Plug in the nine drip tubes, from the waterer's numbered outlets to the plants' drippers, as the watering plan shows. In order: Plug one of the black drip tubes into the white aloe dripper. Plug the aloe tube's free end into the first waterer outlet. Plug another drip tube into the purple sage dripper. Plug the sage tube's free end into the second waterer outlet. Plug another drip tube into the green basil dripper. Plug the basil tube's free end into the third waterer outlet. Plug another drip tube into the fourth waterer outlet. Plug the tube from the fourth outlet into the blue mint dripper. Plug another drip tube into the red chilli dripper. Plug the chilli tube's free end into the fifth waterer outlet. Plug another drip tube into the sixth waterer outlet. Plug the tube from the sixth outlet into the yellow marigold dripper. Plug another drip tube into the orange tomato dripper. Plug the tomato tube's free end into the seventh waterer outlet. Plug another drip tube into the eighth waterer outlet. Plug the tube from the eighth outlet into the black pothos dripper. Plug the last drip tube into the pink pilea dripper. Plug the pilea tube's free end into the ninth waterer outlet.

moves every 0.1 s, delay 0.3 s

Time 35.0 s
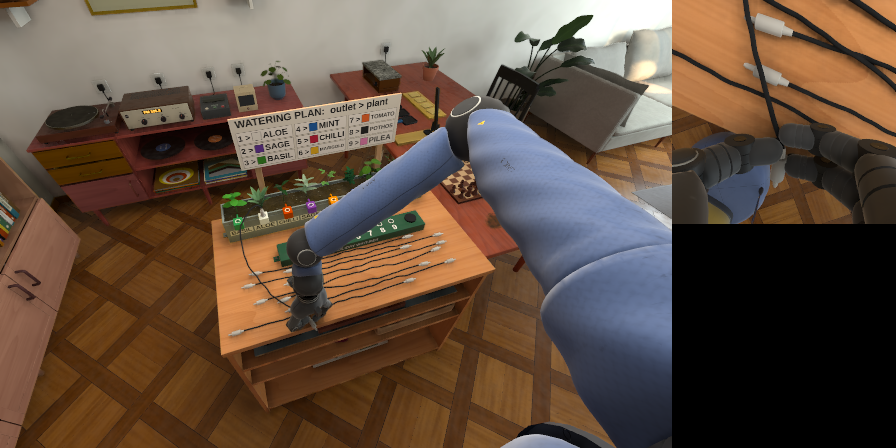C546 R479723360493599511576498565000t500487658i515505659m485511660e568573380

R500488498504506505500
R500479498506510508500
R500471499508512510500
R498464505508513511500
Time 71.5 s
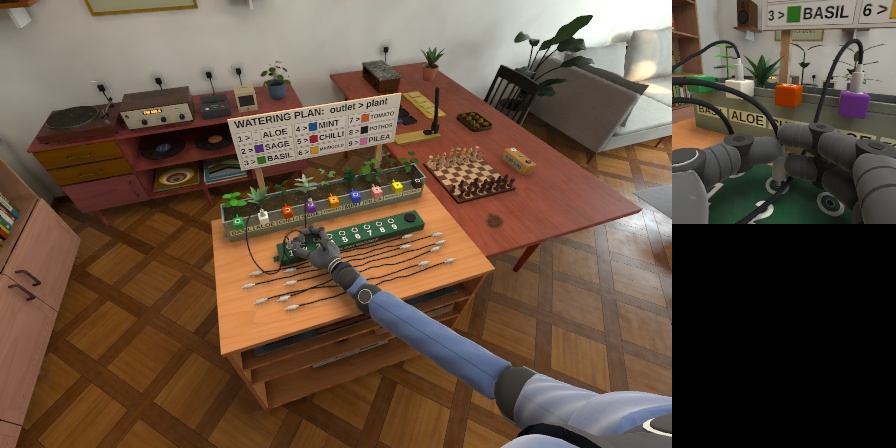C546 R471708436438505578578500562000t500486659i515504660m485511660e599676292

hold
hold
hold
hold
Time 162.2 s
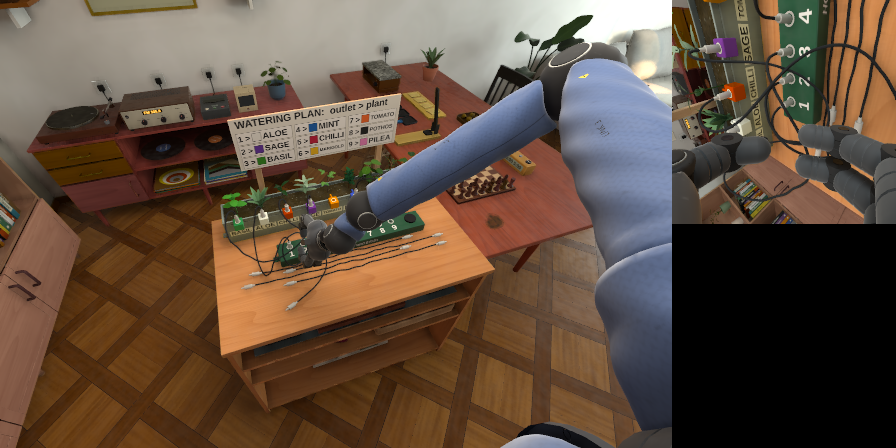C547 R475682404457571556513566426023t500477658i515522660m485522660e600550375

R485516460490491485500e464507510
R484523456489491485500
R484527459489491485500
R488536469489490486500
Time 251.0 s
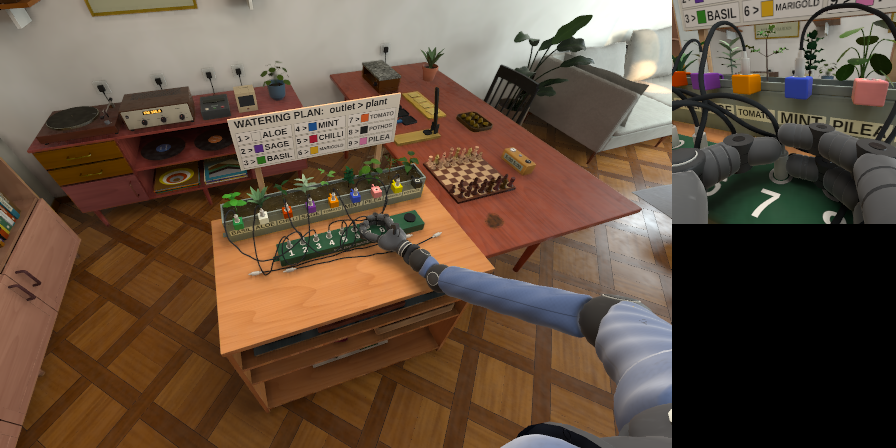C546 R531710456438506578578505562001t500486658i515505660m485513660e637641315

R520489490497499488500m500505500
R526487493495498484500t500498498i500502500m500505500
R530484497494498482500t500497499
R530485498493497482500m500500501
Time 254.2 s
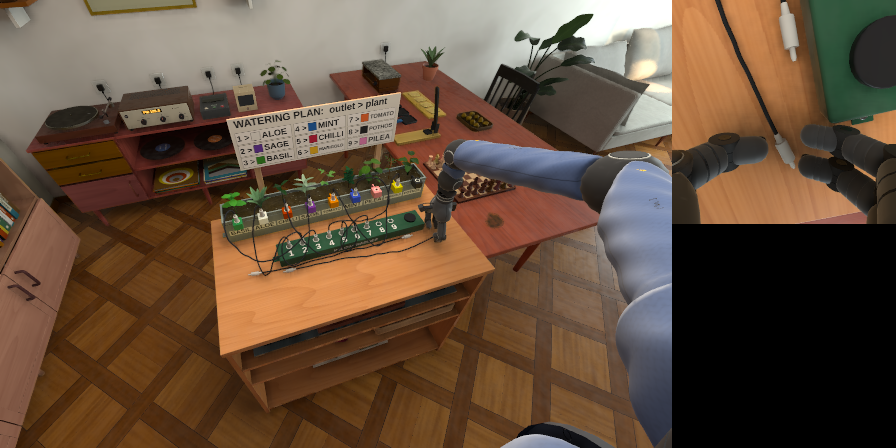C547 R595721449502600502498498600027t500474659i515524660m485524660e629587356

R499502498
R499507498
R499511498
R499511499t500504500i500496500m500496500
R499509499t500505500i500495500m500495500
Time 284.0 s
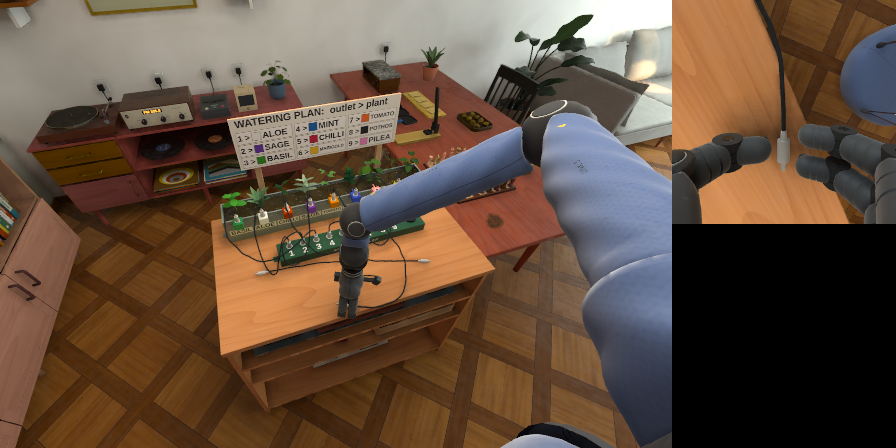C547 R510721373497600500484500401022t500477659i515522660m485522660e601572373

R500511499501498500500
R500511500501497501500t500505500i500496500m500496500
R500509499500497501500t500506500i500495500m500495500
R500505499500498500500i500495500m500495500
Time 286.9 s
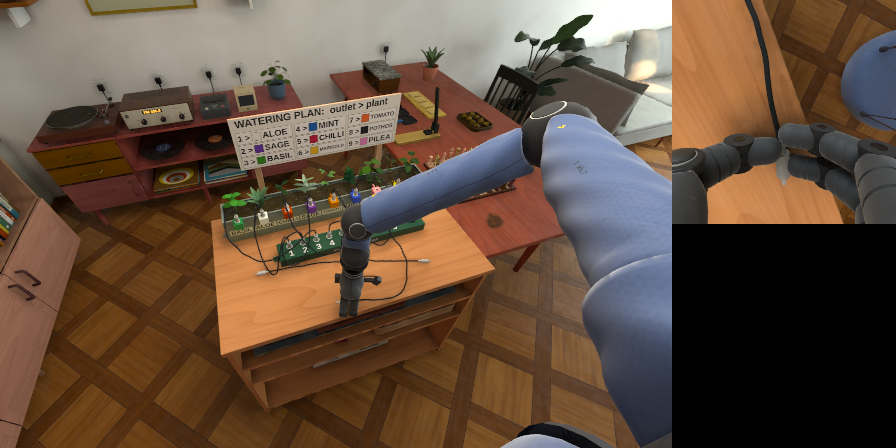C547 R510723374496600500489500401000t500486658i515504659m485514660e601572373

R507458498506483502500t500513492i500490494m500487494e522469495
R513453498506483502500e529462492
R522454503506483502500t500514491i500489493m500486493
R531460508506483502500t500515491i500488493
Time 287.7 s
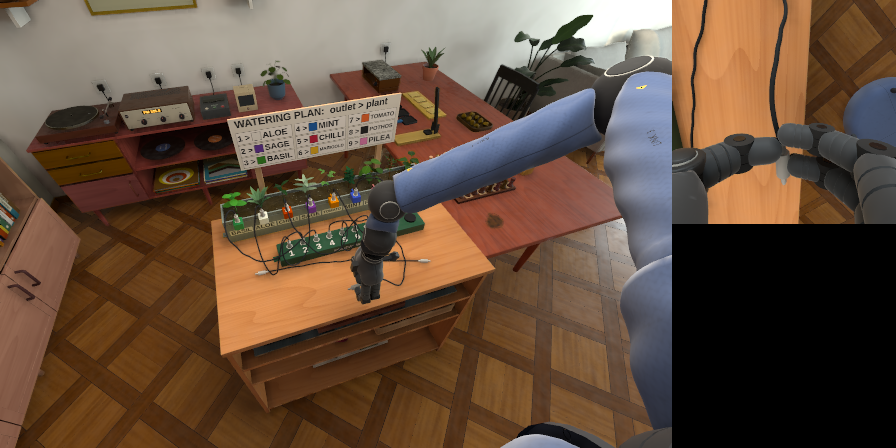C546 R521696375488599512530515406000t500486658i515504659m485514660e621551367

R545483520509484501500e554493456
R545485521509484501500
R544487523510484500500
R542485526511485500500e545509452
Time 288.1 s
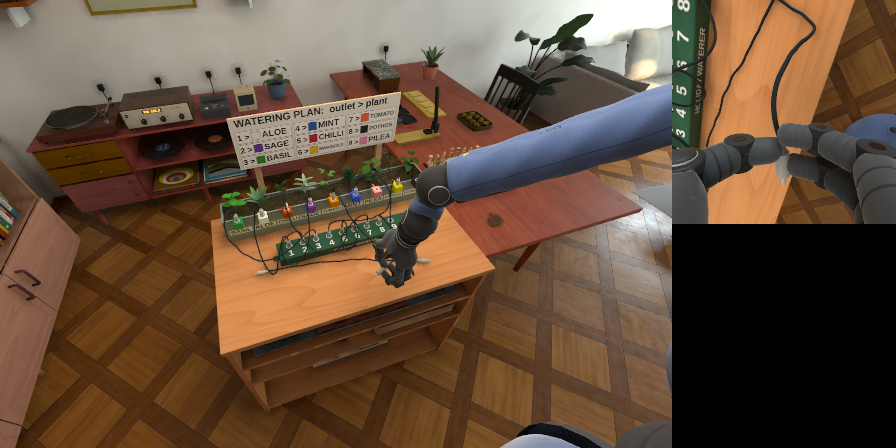C547 R539687383482596519551526418000t500486659i515503660m485513661e644544352

R541488528511485500500e543521450
R540489530511485500500e538523451
R539491533512486500500
R537490536513486500500
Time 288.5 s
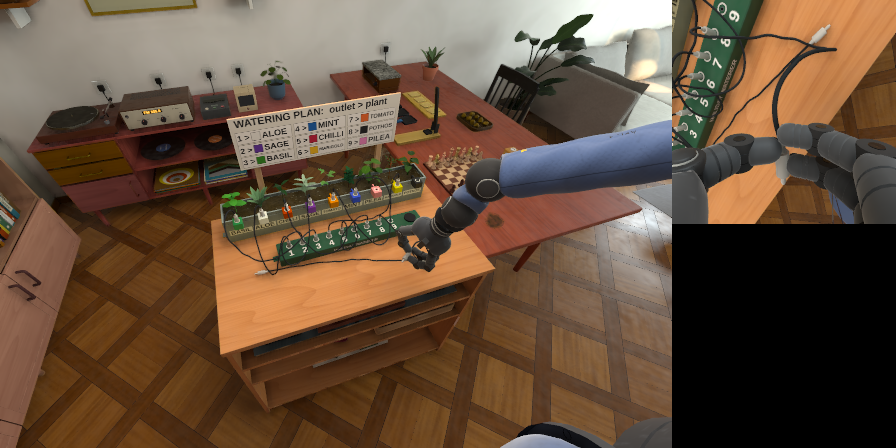C546 R558681394476593528568537436000t500486659i515503660m485513661e664544333

R534491538513486499500e516509473
R532492539514487499500e514513476
R531494539514488499500
R530494541515488499500
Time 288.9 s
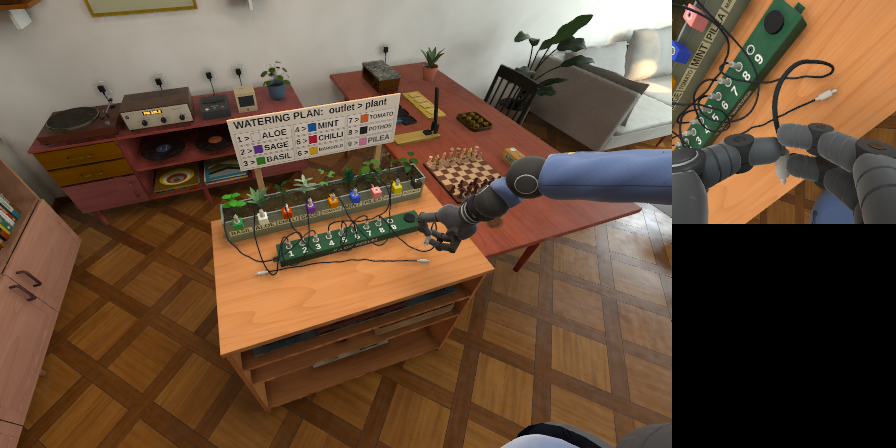C546 R574677409469587538579545459000t500486659i515503659m485513661e676551316

R526494544515488499500
R523495546516489499500
R519496547516490499500e494506510
R515496548516491499500e490507517
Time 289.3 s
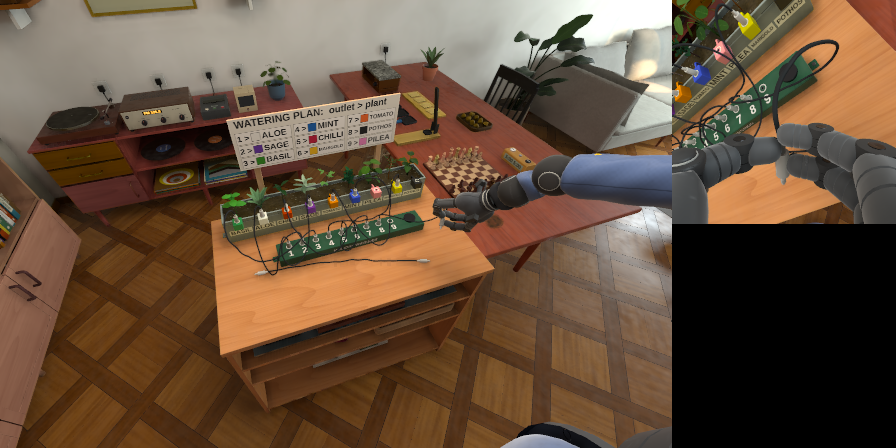C546 R588674427463580548586549484000t500486659i515503659m485513661e680554309

R508497550517491499500e486509522
R501498551517492499500
R494498551518493498500
R488499550518493498500
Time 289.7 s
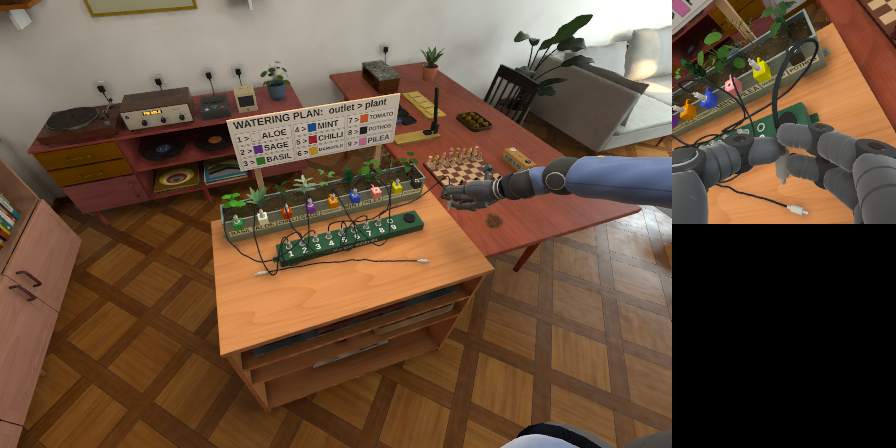C546 R597673448456569558587549509000t500486659i515503659m485513661e677556313

R483500549518494499500
R480502548519495499500e467529537
R479505545519496499500e462530539
R480506542519496499500e460537536
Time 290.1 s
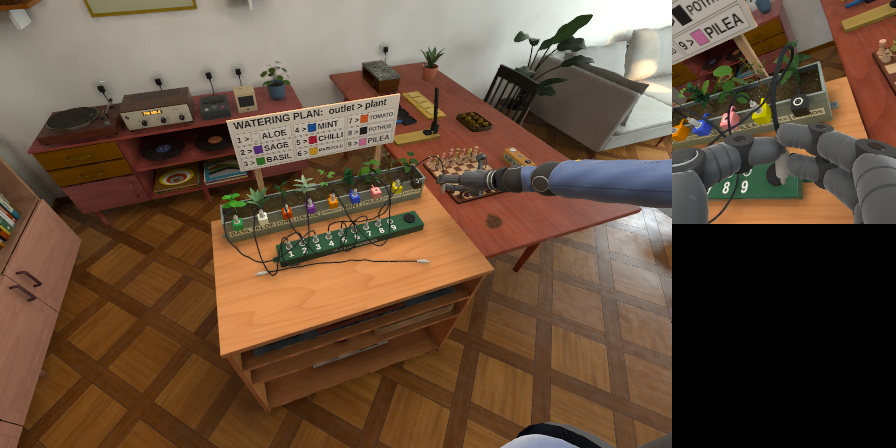C546 R597673470450554567586541531000t500486659i515503659m485513661e669563324

R481510535519497500500e460546529
R483516526519498500500
R486517517520498501500
R488516510519499501500
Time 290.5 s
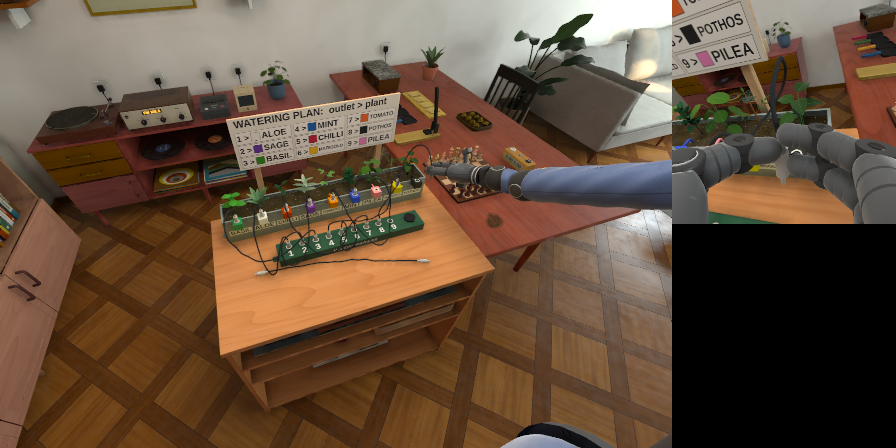C547 R590673490445537575583529547000t500486659i515503659m485513661e656573339

R491513504514500501500
R493507502509500501500
R495502500505501501500
hold
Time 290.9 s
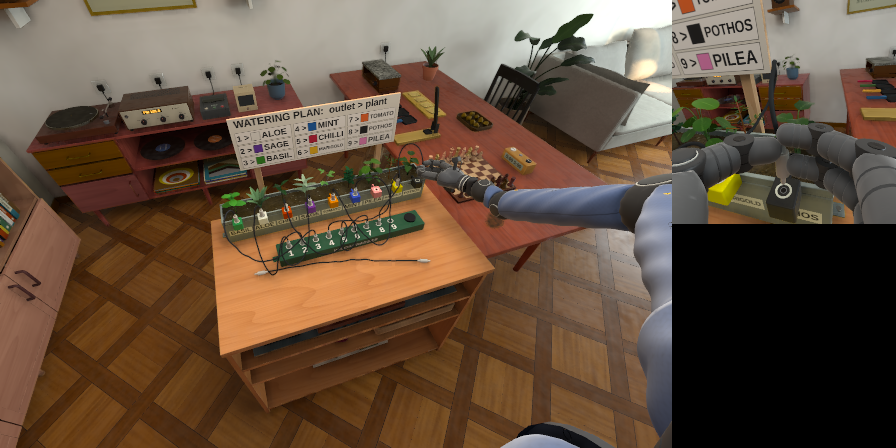C547 R585680499442516580581515556000t500486659i515503659m485513661e642593345

hold
R499499498
hold
hold
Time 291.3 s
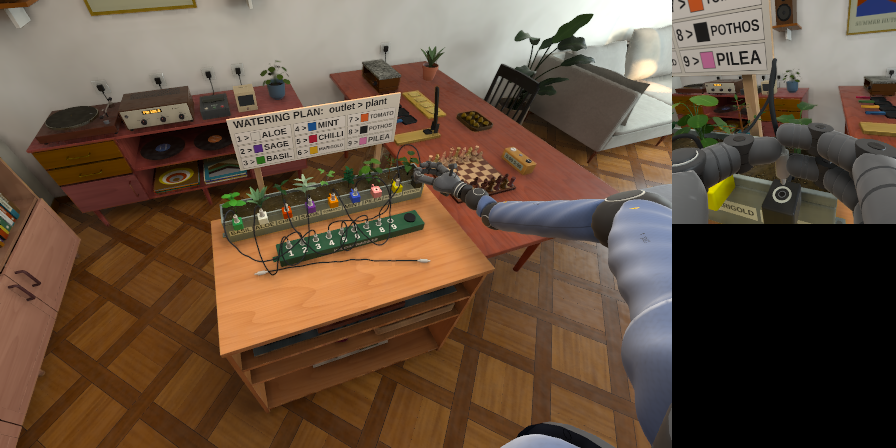C547 R584682500442509581581511557000t500486659i515503659m485513661e637601345

hold
R498498498
hold
hold
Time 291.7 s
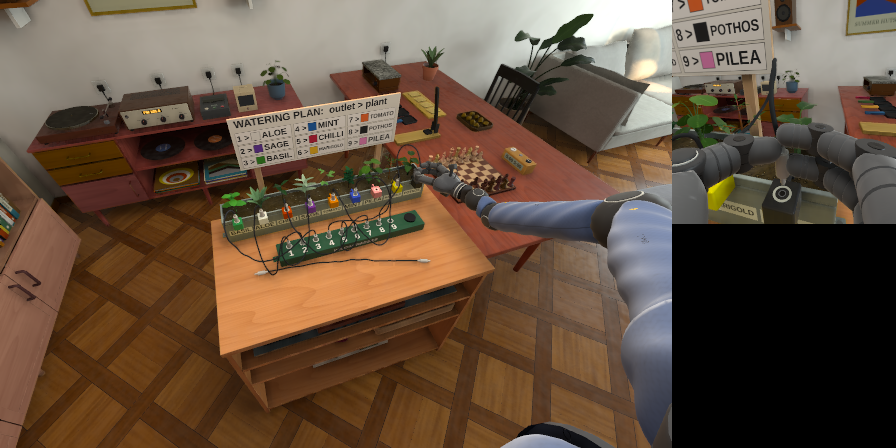C547 R584682500442509581582511557000t500486659i515503659m485513661e637601345

hold
R499500498
R499503497
R499504497
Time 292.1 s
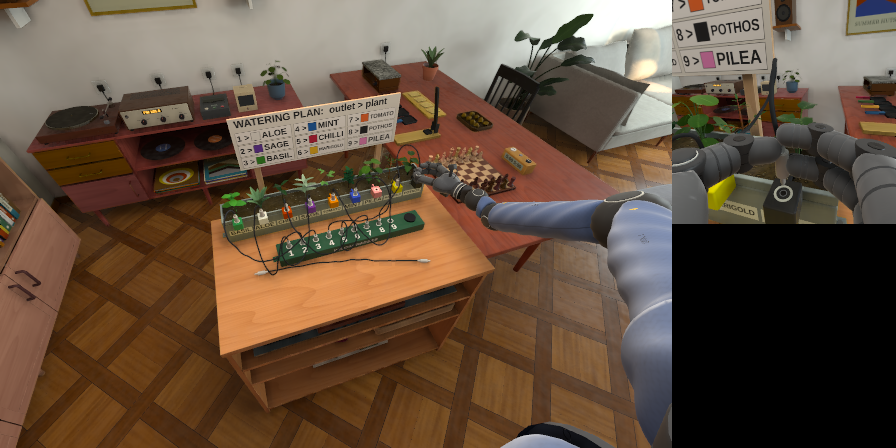C547 R584682500442509581582511557000t500486659i515503659m485513661e637601345

R499503498t500516489i500489493m500485492
R499502498
R499501499
R499502499t500513492i500491495m500488494
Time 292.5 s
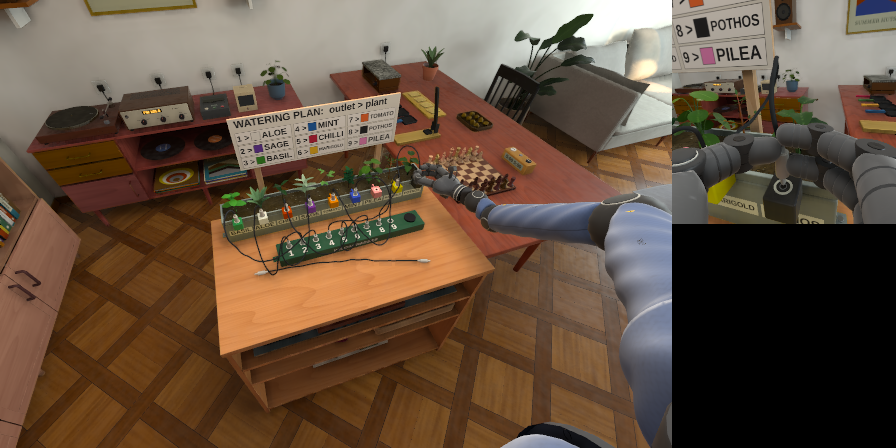C547 R584684499442509581581511557000t500486659i515503659m485513661e636603345

R498503498501500500500t500510494i500494497m500491496
R499505497t500509495
R500506497501500500500t500511493i500493496m500490495
R500507498t500513492i500492495m500488494
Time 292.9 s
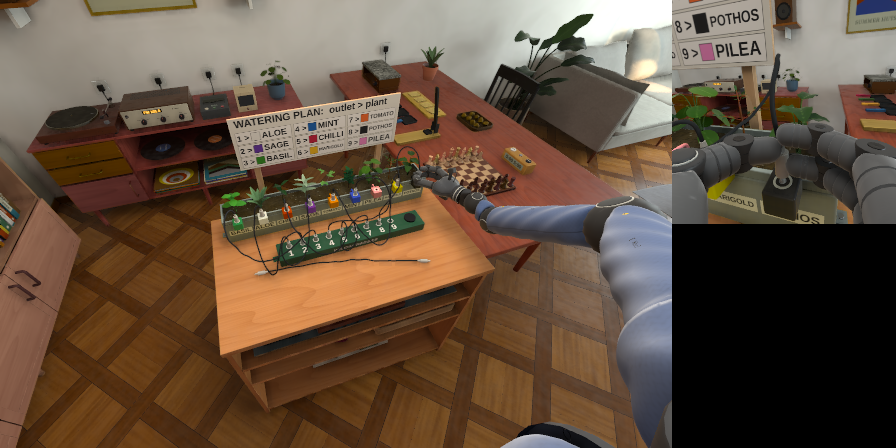C547 R584686499442508581581511557000t500486659i515503659m485513661e635605346

R499508498t500514491i500491494m500487493
R499507498t500516490i500489493m500486492
R499504498t500517489i500488493m500485492
hold
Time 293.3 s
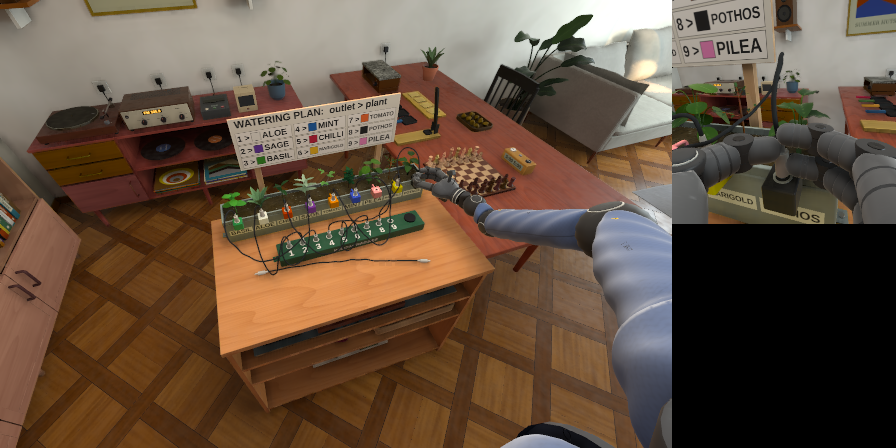C546 R584688500442507581581511557000t500486660i515503660m485513661e633608346

hold
R499502498t500515490i500491494m500487492
R500500497t500506495i500502498m500496496
R502499494t500495498i500515500m500506498
R506498488t500491500i500517500m500509499
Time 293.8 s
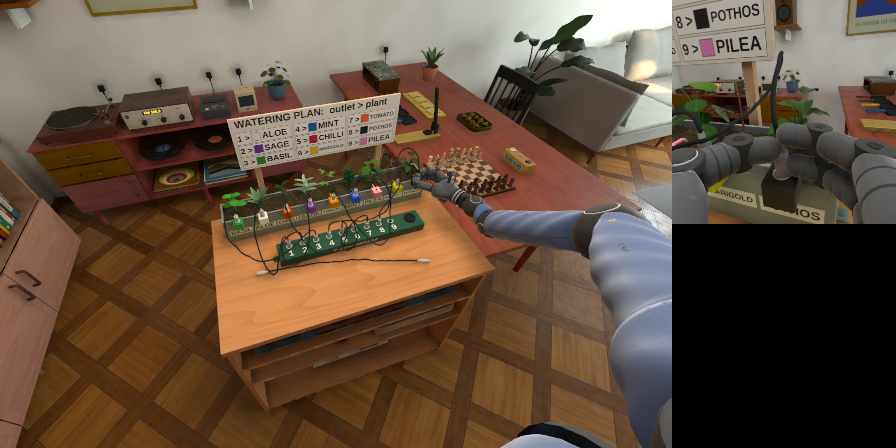C546 R584689500442507581581511557000t500486660i515502660m485512661e632609346

R514495478496500500500t500491500i500518501m500509500
R520490470492500500500t500494500i500509501m500506501
R524488463487501499500t500498499m500502500
R525489458483502499500
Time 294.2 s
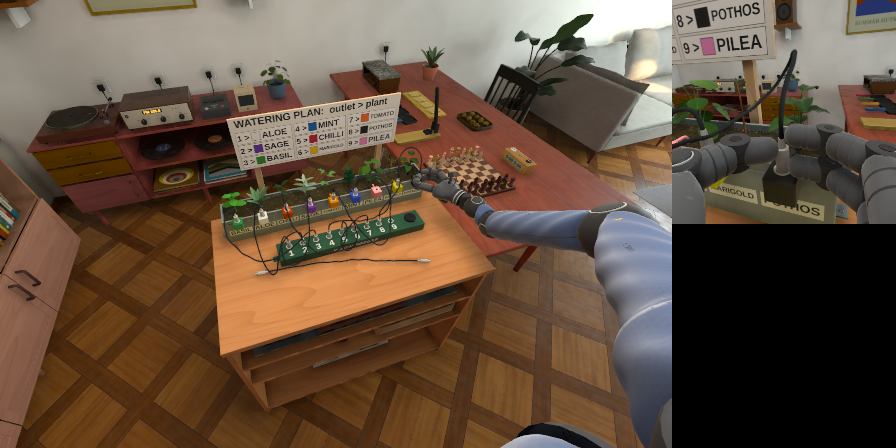C547 R585689497442508581581511557011t500482658i515513659m485516659e635607344

R524488456480502499500t500501500
R520489454480502498500e539450472
R512489451480503498500e534454472
R503490449479504498500e529460472
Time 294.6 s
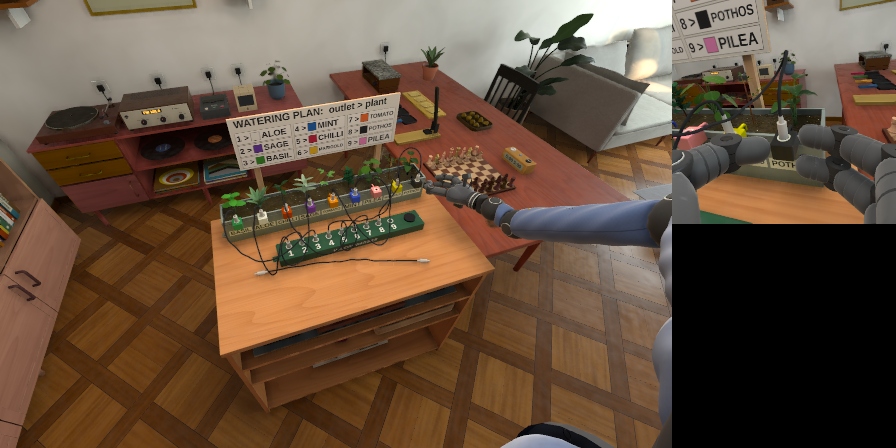C547 R595686483444522580583520552023t500476658i515522660m485522660e654589335

R494491448479505498500e524466474
R488490450480505497500
R487492461480505497500
R490493474480507499500
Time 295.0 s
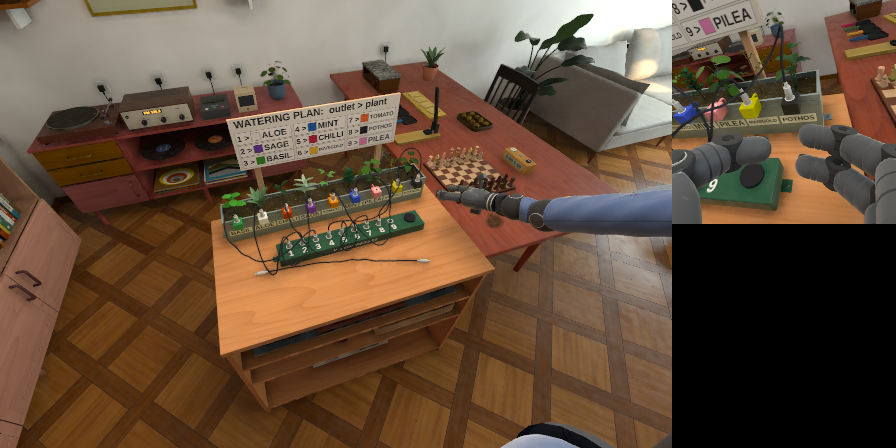C546 R601683463450544574586532540022t500477658i515522660m485522660e670570322

R494496486479516509500
R497498495478527522500
R499499499478533528500
R499498499479534530500e500507499
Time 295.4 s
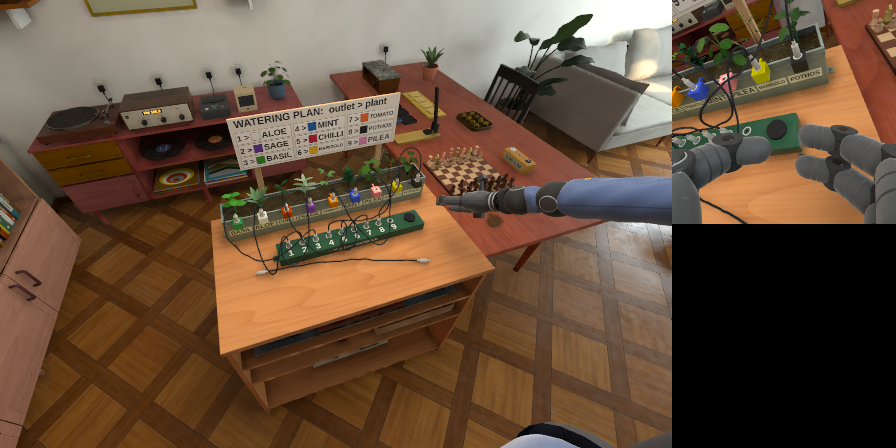C546 R597681447457565563590538521022t500477658i515522660m485522660e676559315

R499497499480535530500
R499497499480535530500
R499498498480535529500
R499499499479535529500
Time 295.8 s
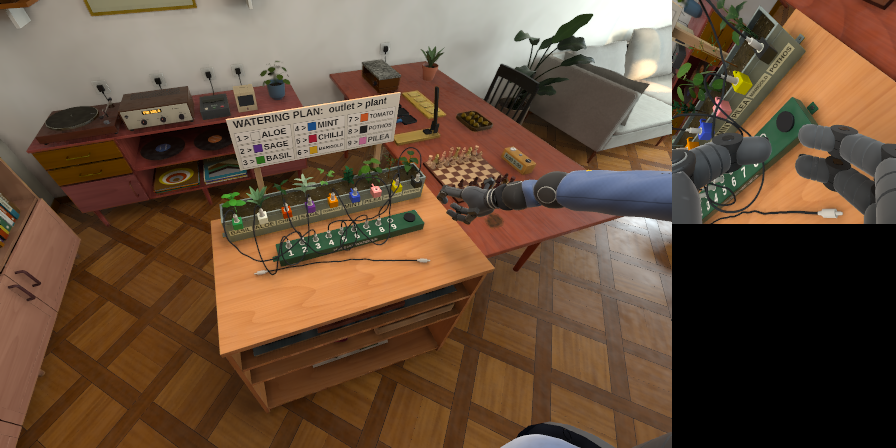C546 R596681446459569560567568468022t500477658i515522660m485522660e677561313

R499498499480535530500e499505501
R499498499480535530500
R499498499480534530500
R499499499480534530500
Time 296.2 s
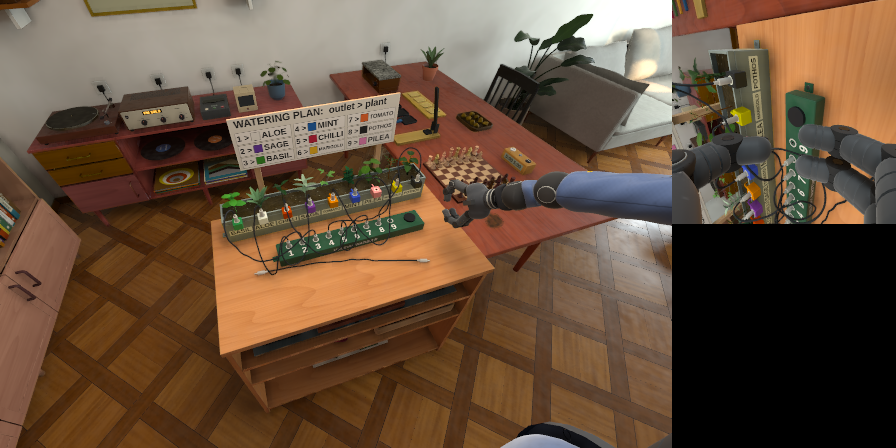C546 R596681446460569560507568427022t500477658i515522660m485522660e678564312

R499498499480535530500
R498498499480535530500
R498498498479535530500
R499498499479535530500e499505500
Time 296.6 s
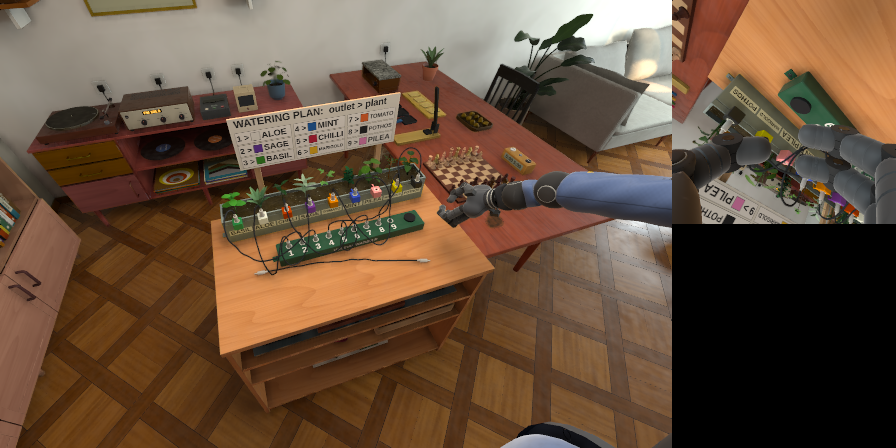C546 R596681446459569560444533424022t500477658i515522660m485522660e678566311

R499498499480535530500
R499499499480534529500
R499499498480534529500
R499498499480535530500
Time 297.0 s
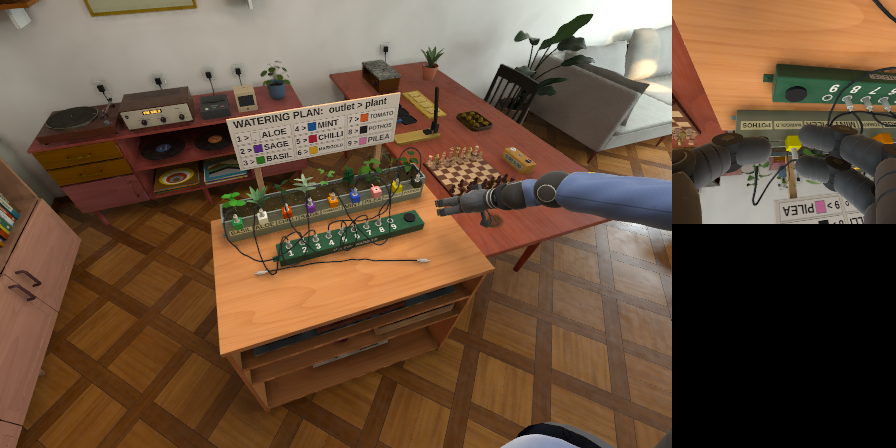C546 R596681446459569560410480462022t500477658i515522660m485522660e678569309

R499498499480535530500e499504501
R499498499481533529500
R498497499487522519500
hold
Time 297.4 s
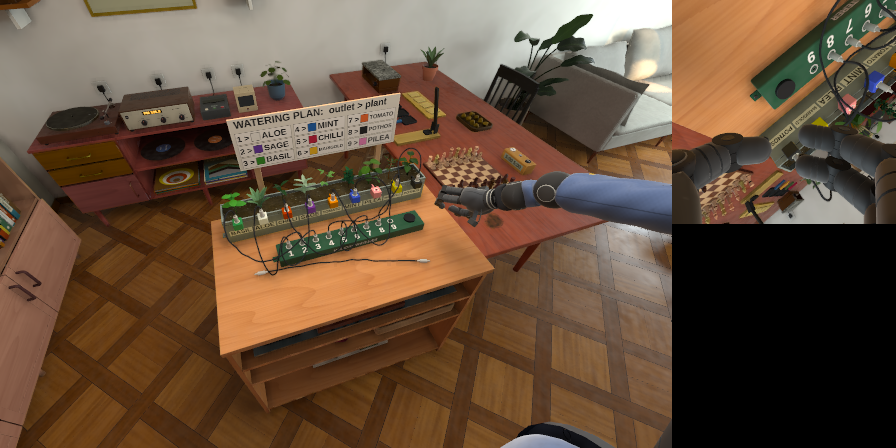C546 R596681446459569560424438519022t500477658i515522660m485522660e679572308

R499498498499501501500
hold
R499499498
R495500494494504499500
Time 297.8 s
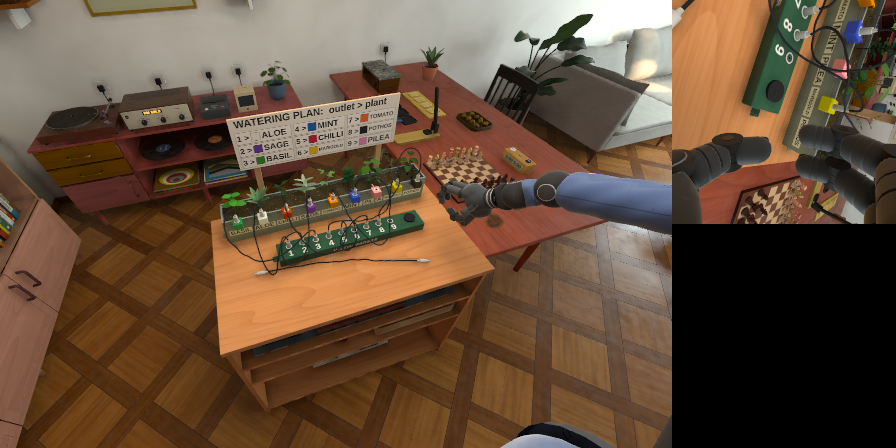C546 R596681446459569560455428552022t500477658i515522660m485522660e679573308

R489503487487508498500
R480506478484510498500
R474510470483510497500
R471513465483511496500
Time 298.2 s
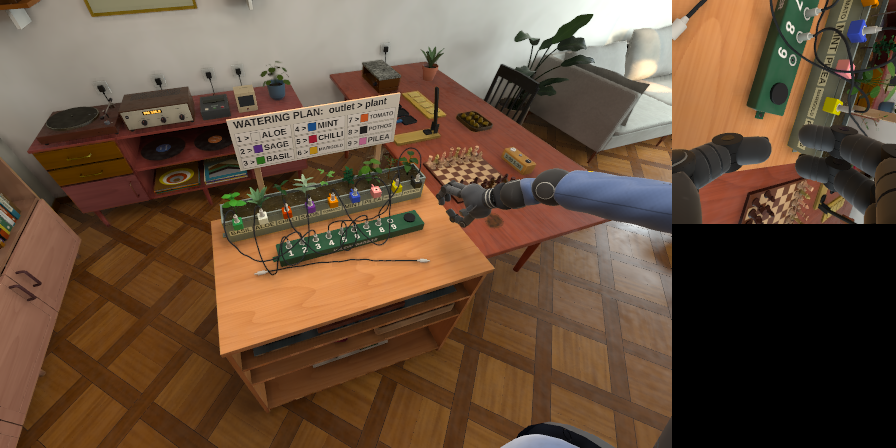C546 R595682444461573557457431558022t500477658i515522660m485522660e678572308

R470515465483511496500
R473520468483512495500e480506529
R475526471484512495500e475509533
R481534479484512494500e471514535
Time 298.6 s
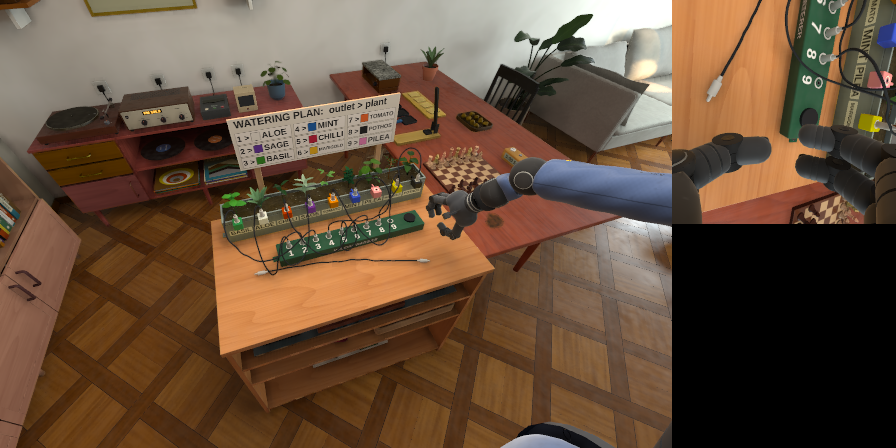C546 R585688431472586543465449579022t500477658i515522660m485522660e675573315

R487541485484512494500e466519537
R492541492485513493500
R495538497486513492500
R497531500487513492500
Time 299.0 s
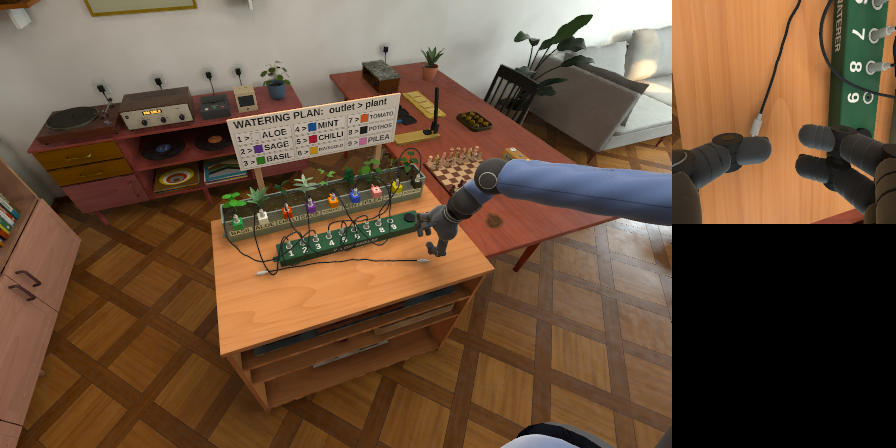C546 R577701421484595526478471593022t500477658i515522660m485522660e665577327

R498524501488513491500
R498516500490510493500
R498509499494506495500
R500503499497503497500
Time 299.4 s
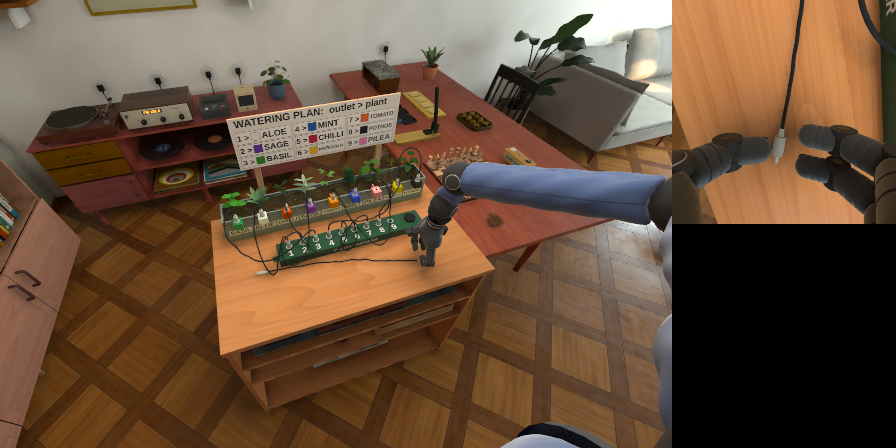C547 R575717419497600508495492600022t500477658i515522660m485522660e650585341

hold
hold
hold
hold
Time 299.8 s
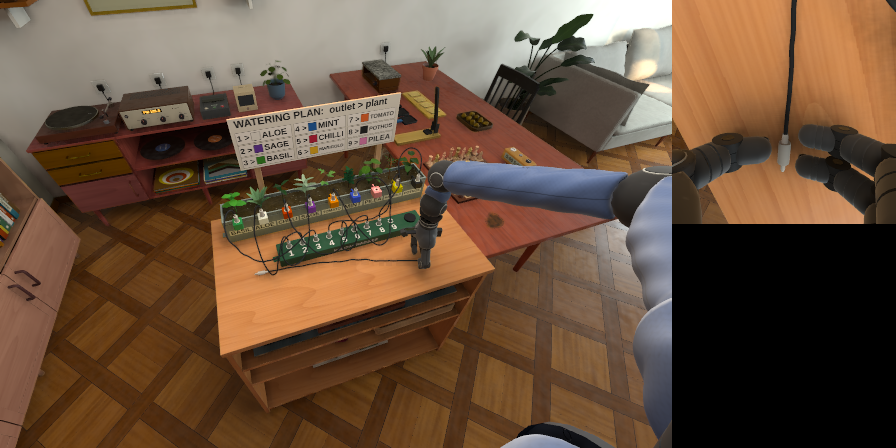C547 R576721419503600499503501600022t500477658i515522660m485522660e641589348

hold
R500499500
hold
hold
hold
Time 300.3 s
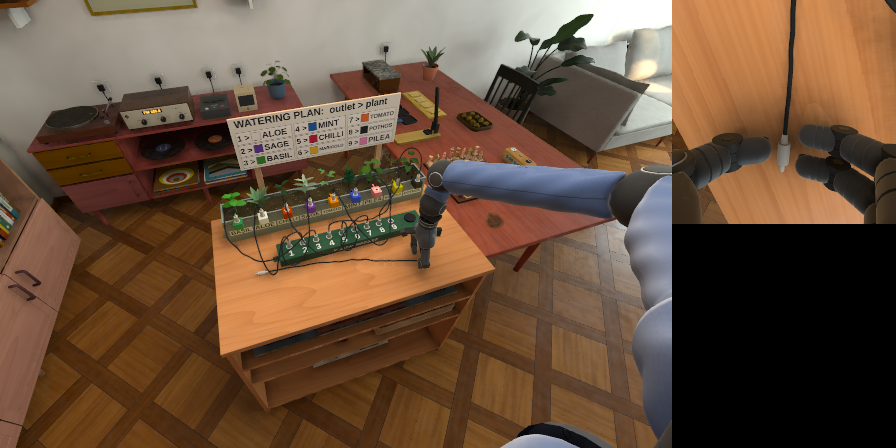C547 R575721419503600499503501600022t500477658i515522660m485522660e640589348

R499503499
R499507499
R499511499e495504502
R500512500501501500500t500504500i500496500m500496500
R500509500i500495500m500495500
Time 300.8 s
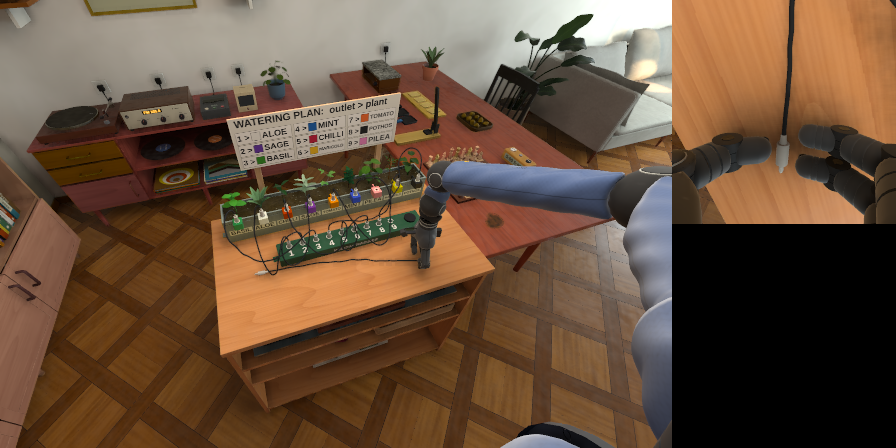C546 R576723419503600499503501600022t500477658i515522660m485522660e640589348

R499505499t500504500i500495500
Rt500503500i500495500m500495500
R499501498t500503500m500495500
Rt500503500i500496501m500495500
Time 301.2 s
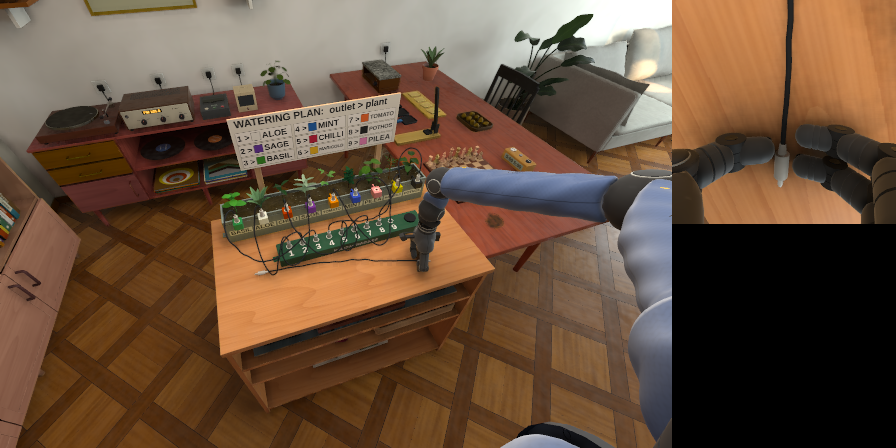C547 R576728419503600500504500600016t500480658i515518660m485518660e638591349

Rt500503500i500496501m500495500
Rt500498500i500496501m500501500
Ri500496501m500501500
Ri500496501
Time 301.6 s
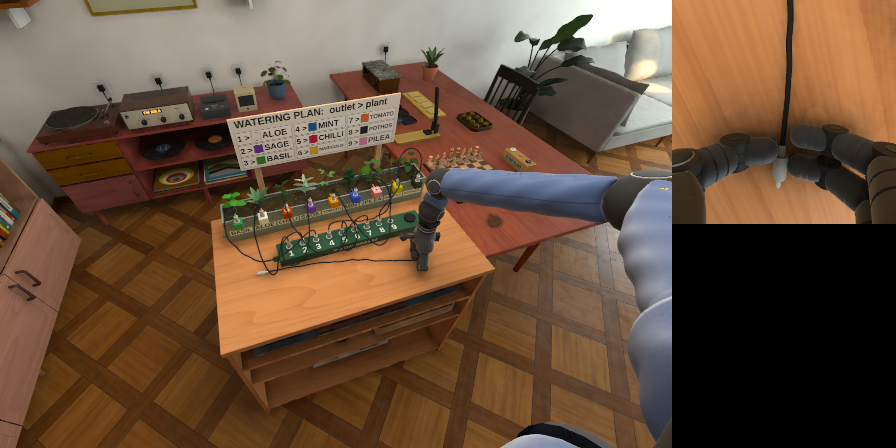C546 R576728420503600500504500600008t500483658i515514659m485514660e638592349

Ri500496501
Rt500501501i500501501
Rt500507498i500498499m500495498
Rt500512494i500494496m500491495
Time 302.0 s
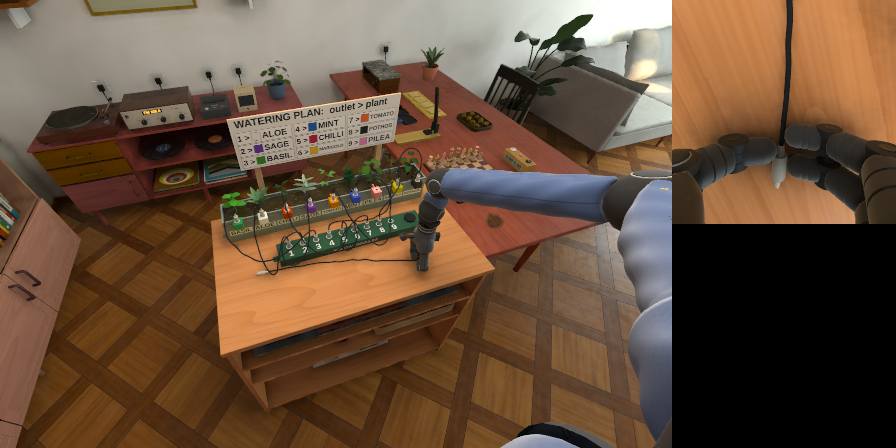C546 R576728420503600500504500600007t500482658i515509659m485513660e638592349

R499500498t500515491i500490494m500487493
R499497498t500513492i500490495
R499492498
R499487499t500511495i500493497m500489496
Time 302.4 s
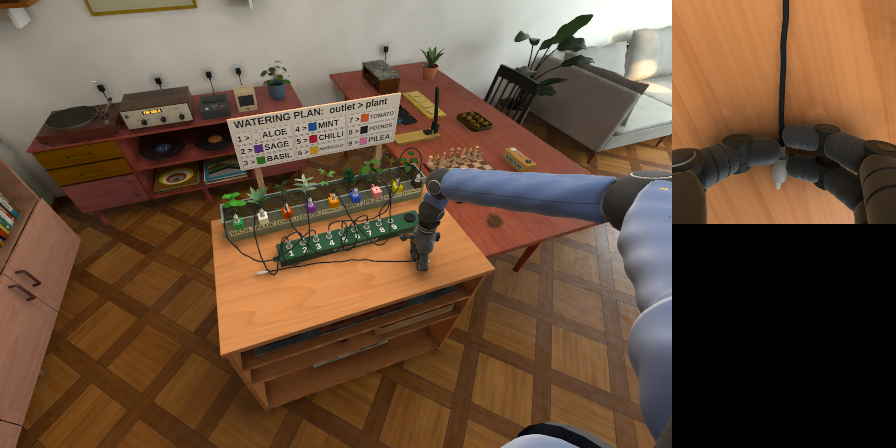C546 R576728420503600500504500600001t500486657i515507658m485512659e638592349

R499484499t500508496i500495498m500491497
R499488499t500505498i500498499m500493498
Ri500497499
hold
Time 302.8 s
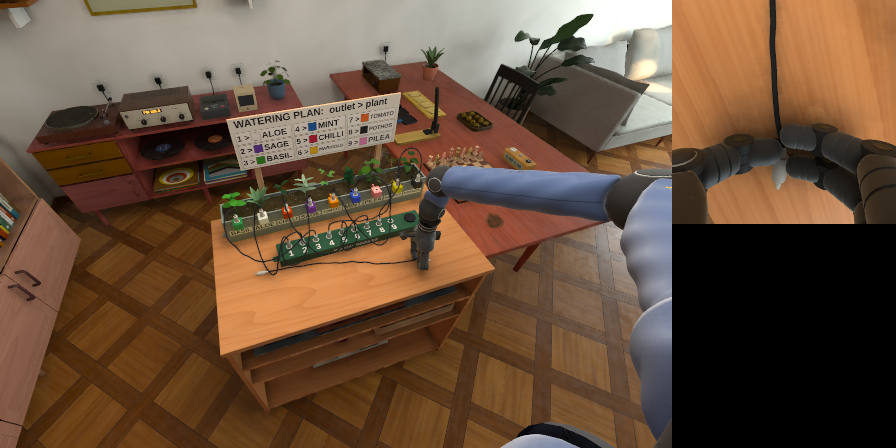C547 R576725419503600500504500600000t500487657i515506658m485512659e639591348

Rt500506497
hold
R500498498
R501497494501500500500
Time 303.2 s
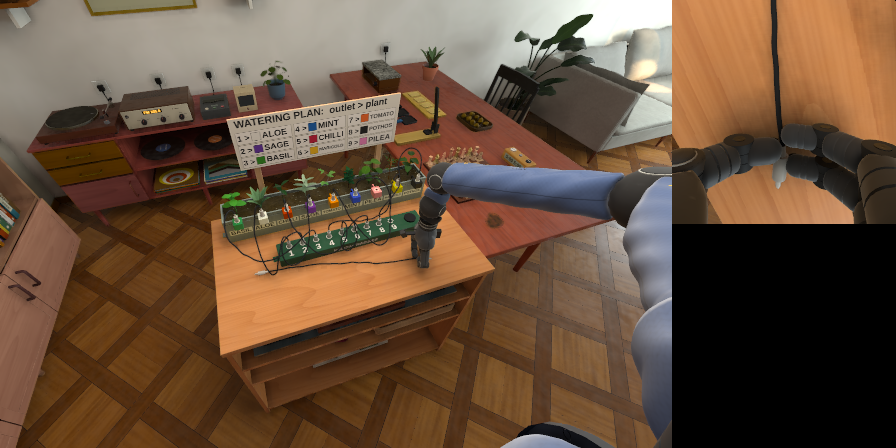C547 R576723419503600500504500600001t500486658i515507659m485512660e640590348

R502495487502500502500
R504491476504500503500
R505489465506500504500t500507496i500495497m500492496
R506488456507500505500e542492462
R505488450507500506500t500509496i500494497m500490496e543490458
